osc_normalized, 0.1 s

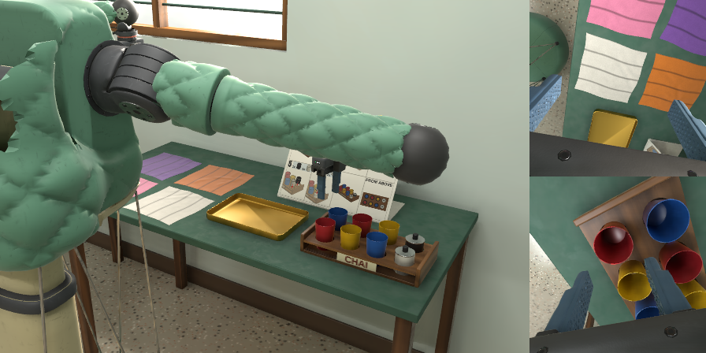R 596 -451 972, 0 0 -100, 95 -31 0, 55. L 640 290 1224, 0 0 -100, 100 -7 0, 110. Base. Camera -776 -942 1626, 82 42 -39, 46 -89 1

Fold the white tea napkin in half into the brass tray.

[0.000, -0.003, -0.001, 0.000, 0.000, 0.000, 0.01, -0.024, -0.038, -0.001, 0.000, 0.000, 0.000, -1.00, 0.023, 0.044, 0.000]
